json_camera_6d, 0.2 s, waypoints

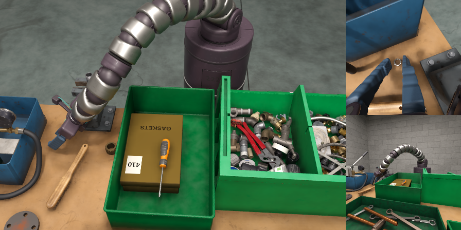R -433 78 1378, -57 39 72, 29 -72 62, 40. Camera 1127, -1 -65 -76
{"arm": {"position": [-0.433, 0.078, 1.378], "rotation": [-0.769, -0.566, -0.296, 0.293, -0.725, 0.624], "gripper": 0.040}}

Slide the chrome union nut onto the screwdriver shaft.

{"arm": {"position": [-0.435, 0.079, 1.381], "rotation": [-0.769, -0.566, -0.297, 0.292, -0.724, 0.625], "gripper": 0.040}}
